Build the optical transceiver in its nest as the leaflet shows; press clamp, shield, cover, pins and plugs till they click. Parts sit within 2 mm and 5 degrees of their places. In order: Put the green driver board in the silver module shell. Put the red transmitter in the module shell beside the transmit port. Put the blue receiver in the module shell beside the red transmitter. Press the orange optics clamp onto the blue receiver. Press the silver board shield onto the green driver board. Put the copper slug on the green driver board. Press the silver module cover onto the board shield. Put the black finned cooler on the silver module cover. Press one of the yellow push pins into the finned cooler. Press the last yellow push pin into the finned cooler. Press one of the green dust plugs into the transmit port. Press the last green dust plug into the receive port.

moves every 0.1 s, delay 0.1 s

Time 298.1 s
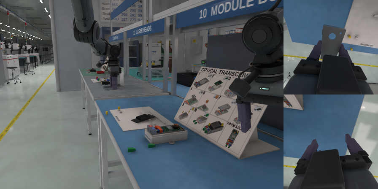C512 R571545357523597513563496422094e531484275 L458556562500600500532500405057e442480482

R501489500e504481495 L500489499e499485500
Re503491497
R499500500 L500500500
hold
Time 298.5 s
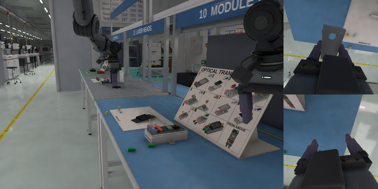C512 R571542357523597513563496423094e532479273 L458554562500600500532500405057e442477482

hold
hold
L504500494
L509501486
L517504472
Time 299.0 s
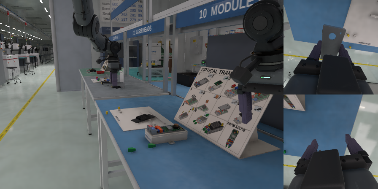C512 R571542358523597513563496422094e532479273 L459553561500600500532500405057e443479479

L523504461
L528506452
L531506448
L532506447
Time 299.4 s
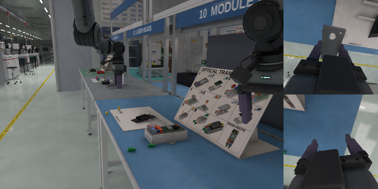C512 R571542358523597513563496422094e532479273 L469555543500600501532500405057e449491461

L532506447
L532506447
L533506447
L532506447500499501500
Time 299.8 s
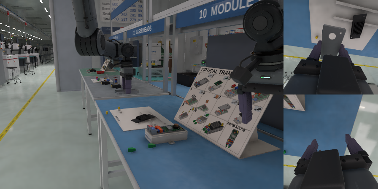C512 R571542358523597513563495422094e532479273 L484558519500600500532500405057e455497440

L532506447
L532506448
L532506448
L532506447
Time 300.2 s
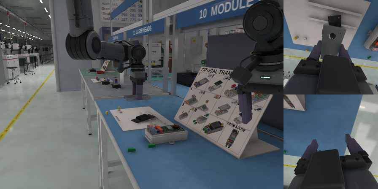C512 R571542357523597513563496422094e532479273 L498561496499600501533501406057e450499426

L532506447
L532506447
L532506448
L531506449
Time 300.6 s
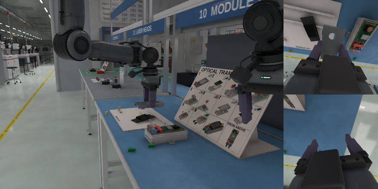C512 R571542358523597513563496422094e532479273 L512563472499600501533501406057e444498423

L531506450
L526509457499500500500
L520511468
L512511482
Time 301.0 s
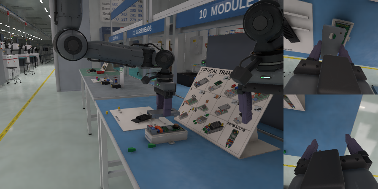C512 R571542357523597513563496422094e532479273 L525567452499600500533501406057e444498427

L505511492
L501509498
L500508500
L500506501
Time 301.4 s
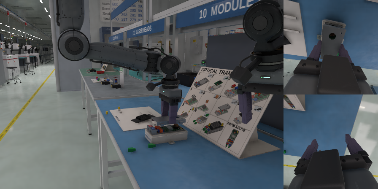C512 R571542358523597513563496422094e532479273 L527571449499600500533500406057e444498430

L500504501
L500502500
hold
hold
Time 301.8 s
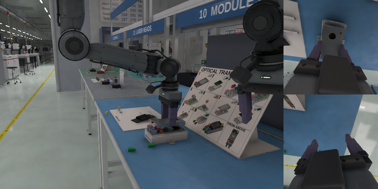C512 R571542358523597513563496422094e532479273 L527573449499600500533500406057e444498431

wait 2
L500501500
L501502500
L501503500
L500504500
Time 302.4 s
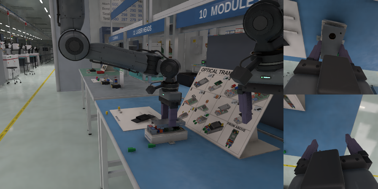C512 R571542358523597513563496422094e532479273 L527574449499600500533500406057e444498432

L499505500
L499505500
L500505500
L500505500
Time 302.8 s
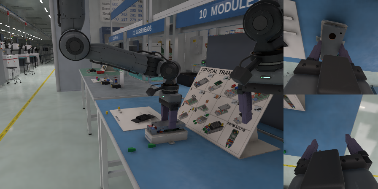C512 R571542358523597513563496422094e532479273 L527576449499600500533500406057e444498433

L500505500
L500505500
L500505500
L500507500500499500500
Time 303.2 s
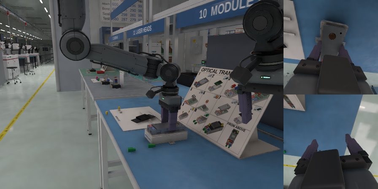C512 R571542358523597513563496422094e532479273 L527578449499600500533500405057e445498434

L500508500
hold
hold
L500504501
L500501501500500500510
